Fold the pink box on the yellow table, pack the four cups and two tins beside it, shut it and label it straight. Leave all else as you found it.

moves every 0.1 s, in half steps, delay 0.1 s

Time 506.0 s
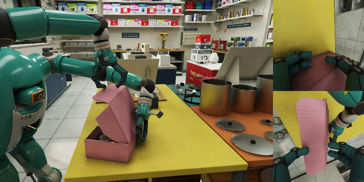C516 R475548417517599497596483480044t500469629i512530630m488530631e414493365 L502597405485579441483439423030t500524630i512477631m488477630e454544487

hold
R508508499501500502500
R519520500502502506500
R518532502500502506500
R505538502
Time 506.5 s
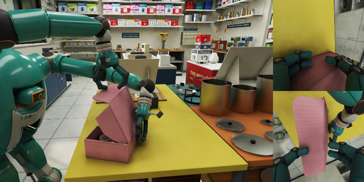C516 R477550417515599497597485479044t500469629i512530630m488530631e416494366 L502597405485579441483439423030t500524630i512477631m488477630e454544487

R496542501
R496544499
R492544501501500496500
R482544502498500488500
R476544504495500480500t500499502 Lm500500501
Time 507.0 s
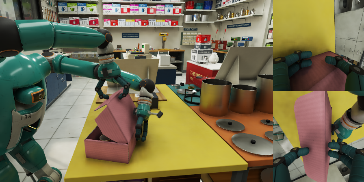C516 R477561418515599497597485479044t500470628i512530630m488530631e418499365 L502597405485579440483439423030t500524630i512477631m488477630e454544487

R469550507494500477500e490492484
R464562506493500475500i500494501m500494500e491494486
R470562504494500470500i500493501m500492500e495498493
R478548504496500476500t500500501i500492500m500492499
R492516501498500488500t500503500i500497500m500497500
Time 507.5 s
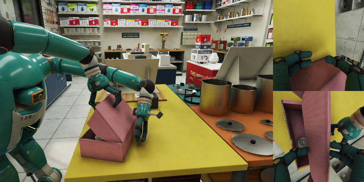C516 R470572419539592491590460480048t500467630i512532631m488532631e415497361 L502597405484579441483439423030t500524630i512477631m488477631e454545488

Rt500508498i500497499m500497499
Rt500511496i500495498m500495499
Rt500509496i500496498m500496498
Ri500493499m500494499
R497502499500500500500t500502499i500495499m500495499
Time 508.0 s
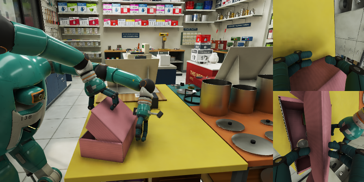C516 R470574419544589490587455481040t500473629i512530630m488530630e415497361 L502597405485579441483439423030t500524630i512477631m488477631e454544488

Rt500501500i500496500m500497500
Rt500499501i500498500m500498500
R498504501i500499500m500499500 L498500501
R490514501501500502500 L494500502
R480528503501500504500t500500499i500501500m500501500 L489500504500498500500
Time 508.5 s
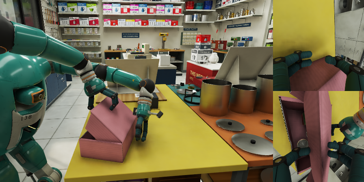C516 R469574419544589490587455481040t500472629i512529631m488529630e415497361 L502597405485579440483439423030t500524630i512477631m488477631e454544488

R477534502498500494500t500500499i500502500m500502500 L484500504
R475538502494500483500t500499500i500503501m500503501 L484500504
R478534504t500499500m500502502 L490500501
R482530502502500506500i500500501
R485522501506500521500i500499501
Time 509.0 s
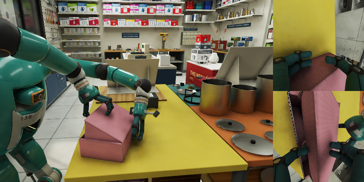C516 R463582421550586489584449482049t500468630i512534631m488534631e416499362 L498596406485579440484439423030t500524630i512477631m488477631e455544494

R490514501507500531500
R490510501508500535500i500498500m500497500
R490510501509500537500t500502499i500497500e503512497
R490516501508500535500t500501500m500496500e507516502
R491520503507500531500i500497500e511528502
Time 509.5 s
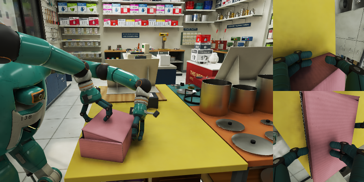C516 R459586421524597495595475479049t500468629i512534632m488535632e417502360 L498596406485579440484439423030t500524630i512477631m488477631e455544494

R491526503504500522500m500496500
R494524502502500512500i500499500 L500500500
R496518501502500506500i500501500
hold
hold
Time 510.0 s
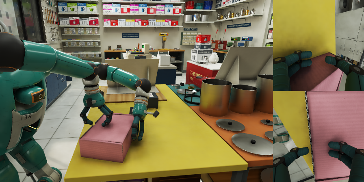C516 R457590422507600498597492478046t500469629i512531632m488532632e419508361 L498596405485579440484439423030t500524630i512477631m488477631e455544494

R498512501m500499500
R498516501i500502500
R498516501
Rm500500502
Ri500503502
Rm500500503
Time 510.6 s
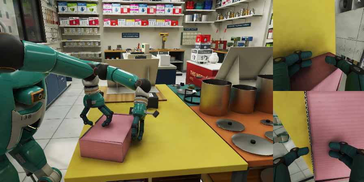C516 R457591422508600498597492478046t500469629i512532630m488532630e419508361 L498596405485579440484439423030t500524630i512477631m488477631e455544494

Ri500503503
Rm500500504
R498510501t500505500i500497501m500495501 L503494503
R499490498501502504500t500506500i500495500 L509458514
R502468495501506504500i500496500m500495500 L515420529500498500500
R511454490501516502500t500504500i500494499m500494499 L508404540503490497500
R515460482501526502500t500498500i500499499m500499499 L495412546508480493500
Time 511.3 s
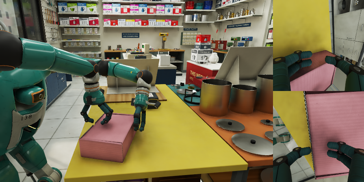C516 R458586421507600498597493475037t500474630i512528631m488528631e419507360 L500585410487579440485439422030t500524630i512477631m488477631e456539497

R520470478503532501500t500502498i500496498m500496498 L482434551515468488500
R521480476502534499500t500501500i500497500m500497500 L469458551519458487500
R524484472502536499500t500503499i500496499m500496499 L463466556519452487500
R525486470503540501500t500508497i500492498m500492498e494488496 L458466562518448485500
R525488470503544501500t500501500i500499500m500499500 L465472574515444484500
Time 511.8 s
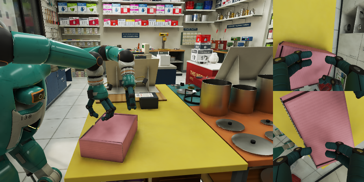C516 R463580414506600498583494445030t500476629i512523630m488523630e416504358 L494570425517587454509452413030t500524630i512477631m488477631e454521519

R525488470502544499500t500504499i500496499m500496499 L477478589509442484500
R526492467501544502500t500496502i500503502m500503502 L493492606498444484500
R527486469501542502500 L511500615488452483500
R528486471502542499500 L522510620482456485500
R525488470502542499500 L526512620479458484500
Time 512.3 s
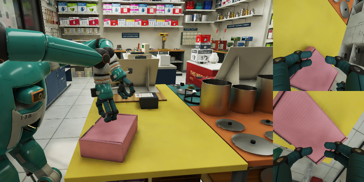C516 R471576406504600497554496416028t500477629i512522630m488522630e415502357 L493566454550581470543447427030t500524630i512477631m488477631e445510540

R525488468503542501500m500501500 L527510618479458484500e439510585
R526488467503544501500e499496504 L525510618479458484500e438508575
R526488467501544502500 L526510620479458482500e437514567
R528484471502542499500 L528506620479460482500e437506556
R525492470502542499500 L528512620481460483500
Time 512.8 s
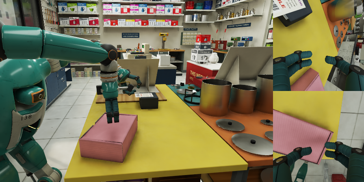C516 R478572397503600498515497401030t500476629i512523631m488523631e415501357 L501568487572566479556427461030t500524630i512477631m488477631e428514563

R525490468503542501500 L527512618481458481500
R527488469503542501500 L527510618479458482500
R527488469500542500500 L527510618479460482500
R520492478500532500500 L521508588485470486500
R507496491500514500500 L509504537494486494500
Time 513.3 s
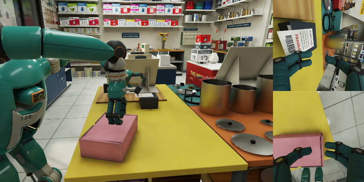C516 R485569388502600498475499403030t500476629i512523631m488523631e416502358 L509571520586551498551414497030t500524630i512477631m488477631e414515573

hold
hold
hold
L500500500
hold
R498500501
